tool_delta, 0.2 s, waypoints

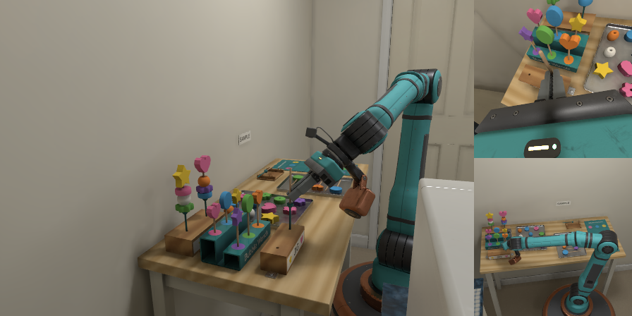R 127 277 759, -76 65 -7, -9 0 100, 3. Camera 413, -1 23 97, 100 4 0

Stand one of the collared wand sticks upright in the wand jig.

R494501507500499500497
